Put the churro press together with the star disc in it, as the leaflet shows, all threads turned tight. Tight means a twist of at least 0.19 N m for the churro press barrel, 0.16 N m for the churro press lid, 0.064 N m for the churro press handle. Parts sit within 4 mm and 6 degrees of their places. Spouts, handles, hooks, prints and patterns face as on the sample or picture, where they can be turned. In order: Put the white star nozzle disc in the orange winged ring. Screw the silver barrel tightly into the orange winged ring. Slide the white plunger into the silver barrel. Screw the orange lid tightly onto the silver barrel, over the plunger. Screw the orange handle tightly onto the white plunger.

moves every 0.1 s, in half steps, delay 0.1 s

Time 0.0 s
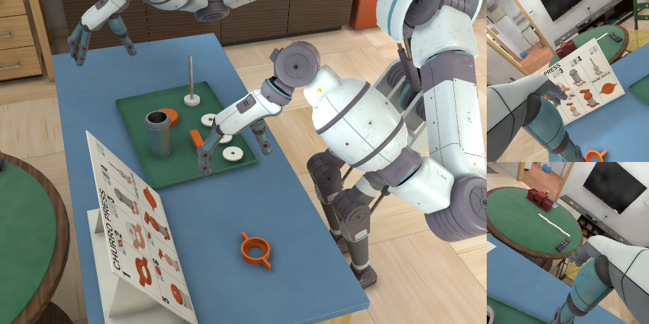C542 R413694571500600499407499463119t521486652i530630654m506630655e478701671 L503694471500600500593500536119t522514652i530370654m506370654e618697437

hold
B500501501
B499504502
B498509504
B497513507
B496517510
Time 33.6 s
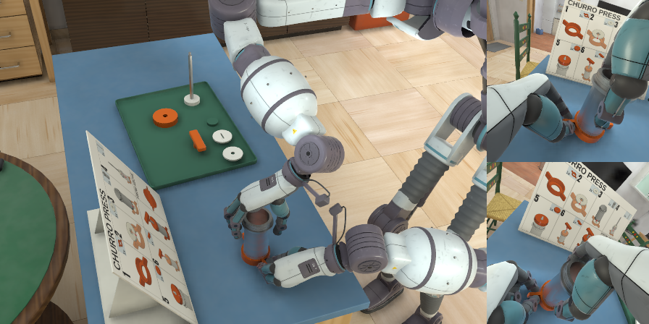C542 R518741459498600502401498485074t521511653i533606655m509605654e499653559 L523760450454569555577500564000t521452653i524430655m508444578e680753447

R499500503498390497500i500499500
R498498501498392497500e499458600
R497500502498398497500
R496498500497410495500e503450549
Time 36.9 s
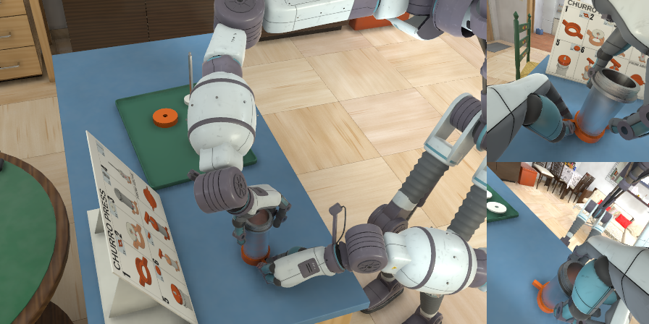C542 R518741460502600503578496563076t521510653i533606654m509606654e503649540 L523760450454569555577500564000t521452653i524430655m508444578e680753447

R500500500498506501500t500505500i500494500m500495500
R498500501500508500500t500508500i500491500m500492500e499494503
R498500501500508500500t500510500i500489500m500490500
R501500497500506500500t500511500i500489500m500489500
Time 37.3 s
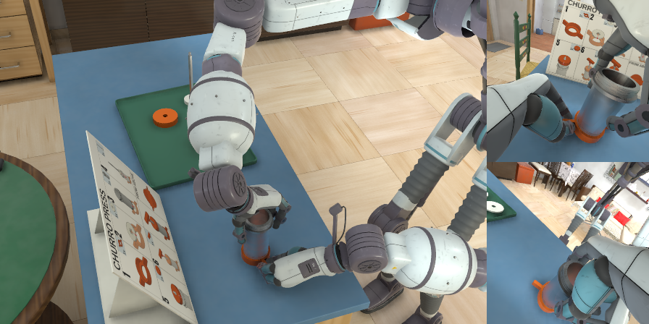C542 R518741460502600502580497560067t521514653i533601654m509601654e502648541 L523760450454569555577500564000t521452653i524430655m508444578e680753447

R500502500500508500500t500510500i500495500m500495500
R500500500500522500500t500497500i500501500m500495500
R500502500500538500500t501507499i500496500m500496499
R500504500500560500500t502517497i499490498m500491497e486506552
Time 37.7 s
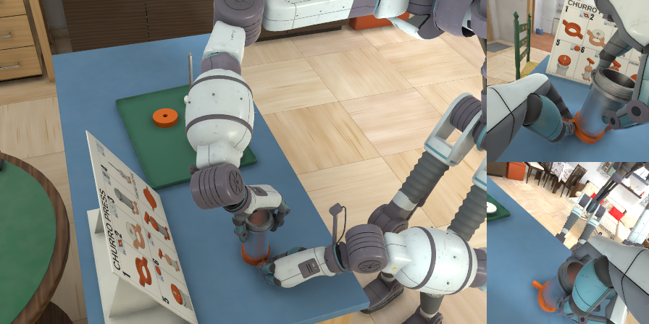C542 R518741460502600502585497553055t520519654i534595655m509594655e502648543 L523760450454569555577500564000t521452653i524430655m508444578e680753447

R498502501497578499500t503526495i499486498m499488496
R499502503497592499500e481500597
R498502504497602499500t503526495i498485498m499487497
R498502501497606499500t503526495m500487497e488488614
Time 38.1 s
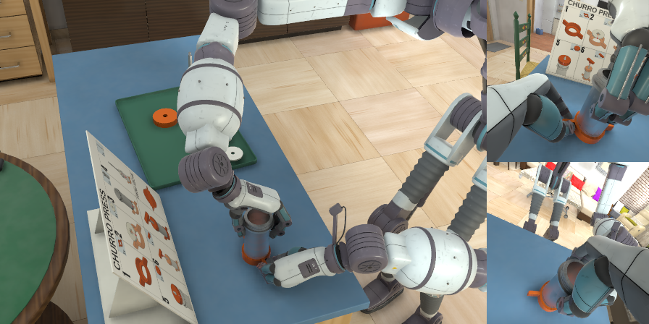C542 R518741459502600501600498502051t521521653i534593654m509592654e499649557 L523760450454569555577500564000t521452653i524430655m508444578e680753447

R498504501496606500500e493476611
R498504501496596500500
R499502503496586500500e499456570
R500502500496572500500
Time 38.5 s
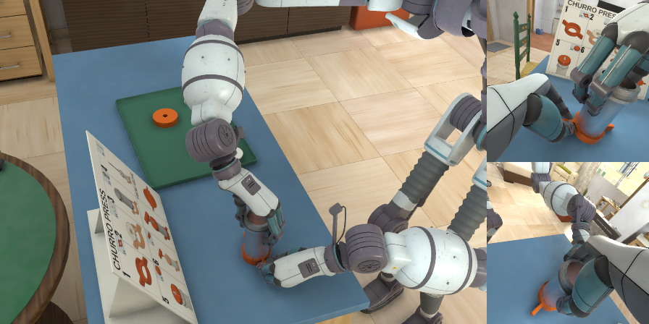C542 R518741459502600499575498434051t521521653i534593655m509592654e497645578 L523760450454569555577500564000t521452653i524429655m508444578e680753447

R502502499496546500500
R502502499498526501500e502466503
R500502500498518501500
R499502498498516501500
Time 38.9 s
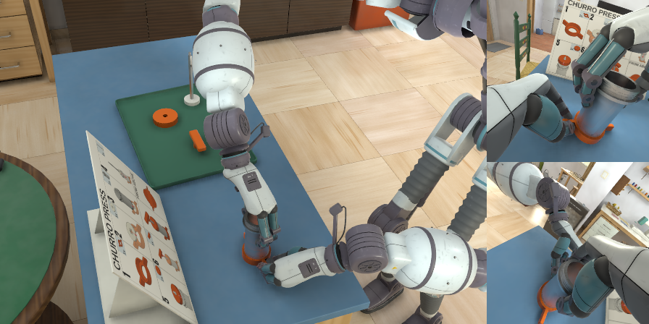C542 R518741459501600497545497411051t521520653i534592655m509591654e498636583 L523760450454569555577500564000t521452653i524430655m508444578e680753447

R500502500500516500500e502466487
R500502500500516500500
R499502498498516501500
R501502497498516501500
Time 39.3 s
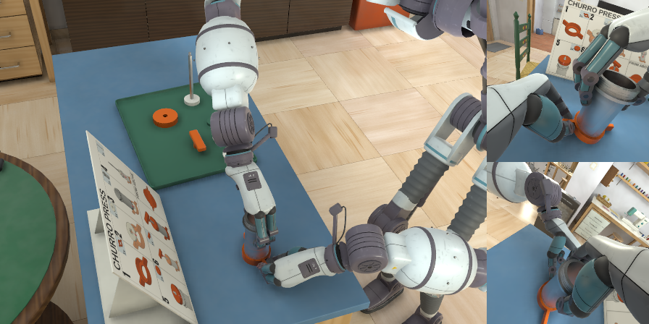C542 R518741459501600497534497406051t521520653i534592655m509591654e498629581 L523760450454569555577500564000t521452653i524429655m508444578e680753447

R501502497500518500500
R499502498500518500500
R500502500499516503500e512440458
R500502500499516503500
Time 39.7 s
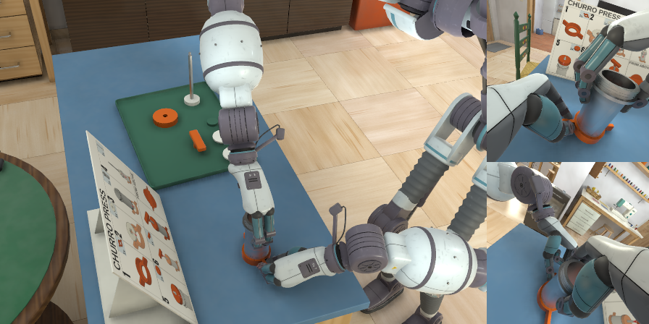C542 R518741459501600497522497403051t521520653i534592655m509591654e500618575 L523760450454569555577500564000t521452653i524429655m508444578e680753447

R503504498500520500500
R502504499499528498500
R497504502498536501500
R494504501498540501500 Lt503489496
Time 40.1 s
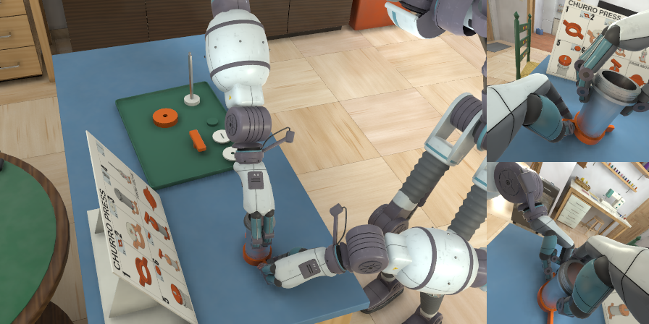C542 R519741459500600497507497400051t520519653i534591655m509591654e499621578 L523760449454569555577500564000t521452653i524429655m508444578e680752447

R496502500498540501500
R497504499498540501500e498562529
R497504499499558503500
R497504499499580503500e499572487
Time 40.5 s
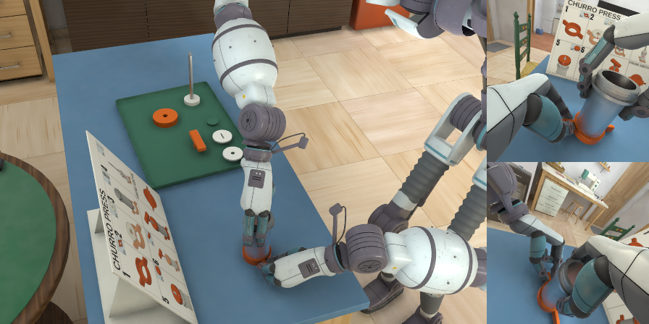C542 R518741459500600497479497402051t520519653i534591655m509591654e498637588 L523760450454569555577500564000t521452652i524430655m508444578e680752447

R497504499498596501500e499564459
R499504498499602503500
R501504497499606503500e502550404
R502502499500608504500e507542385
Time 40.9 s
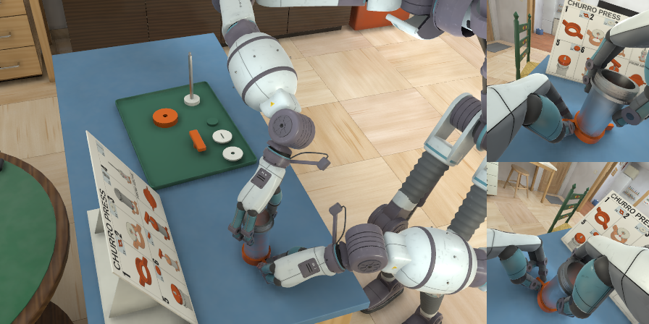C542 R518741460498600497424497435051t520519653i534591655m509591654e498650581 L523760450454570555577500564000t521452652i524430655m508444578e680753447

R502502499502608503500e511532377
R502502499502606503500e519538382
R502502499504598502500e520522396
R503502501503584501500t506528495m500489497e517488407
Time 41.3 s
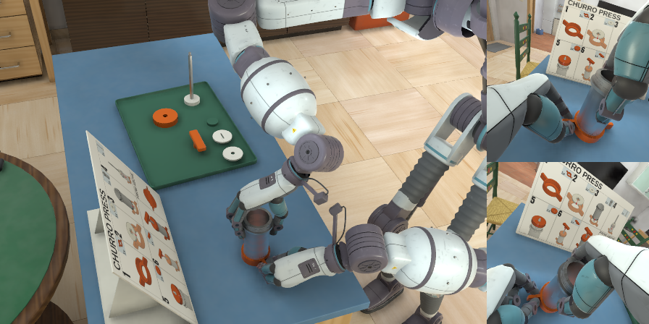C542 R517741460496600498400497508051t519520653i534592655m509591654e499658559 L523760450454569555577500564000t521452652i524430655m508444578e680753447

R502502499503566501500e513466423
R502502499504548502500e511468440
R502500499504528500500e508478463
R500502500
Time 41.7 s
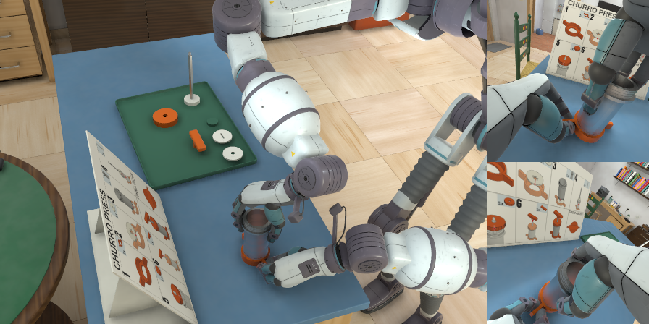C542 R518741460496600500416496555051t520520653i534592655m509591654e502654544 L523760450454569555577500564000t521452652i524429655m508444578e680753447

hold
hold
Rt504526496i498486497
R502500499501498502500t502512499i499493499m500495499
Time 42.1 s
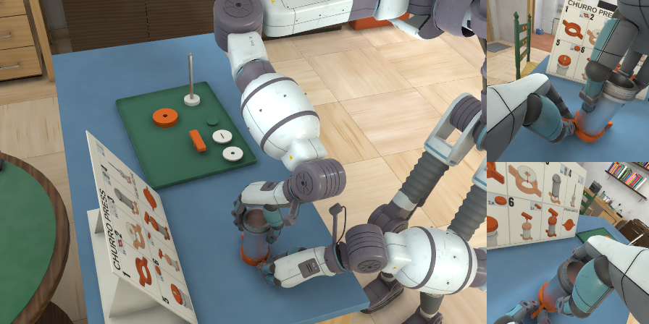C542 R518742460496600501419496558051t521520653i534592655m509591655e502653543 L523760450454569555577500564000t521452652i524430655m508444578e680753447

R502498499501494502500t500499500i501500500m500499500
R503498501502492499500i500501500m500501500
R503500501502488499500t500499500
R503500501502476499500i499500500m500501500
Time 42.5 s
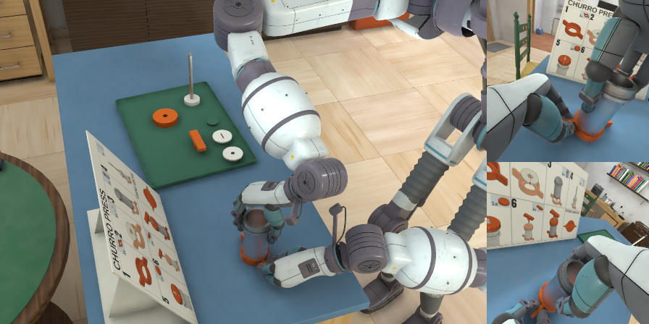C542 R518741460496600501417496556054t521518653i534594655m508593655e502652543 L523760450454569555577500564000t522453652i524430655m508444578e680753447

R500500500502462499500t500499500i500501500m500501500e492476521
R501500502500438500500t500495500i500504500m500506500
R500498500499416498500t500493500i500509499m500511499e484456560
R499498503499402498500t500490500i500511499m501514499
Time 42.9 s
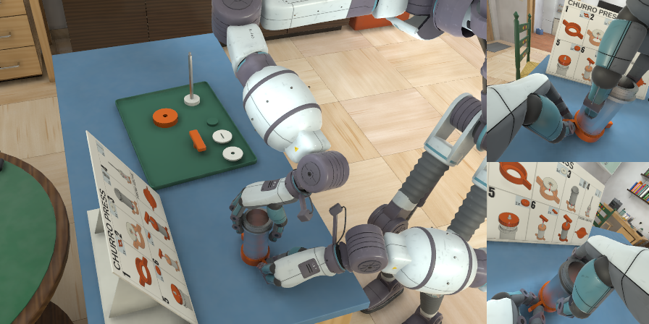C542 R518742459496600501405495530058t521517653i534597655m508596655e501648547 L523760450454569555577500564000t522453652i524430655m508444578e680753447

R499498503499396498500t500494500i500507499m501508499e483452601
R500500504499394498500t500498500m500502500e487454608
R499498503499394498500
R498500504499394498500e499464600
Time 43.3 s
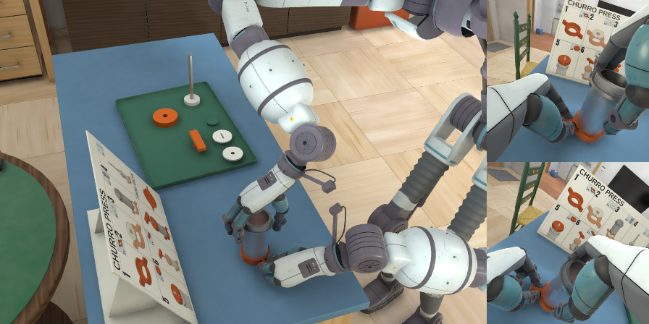C542 R518741459496600499410496458077t521509653i534607654m509607654e498638565 L523760450454569555577500564000t522453652i524430655m508444578e680753447

R497500502498398497500
R497498499500406496500e505438541
R500500500500414496500e510418497
R496496498498428497500
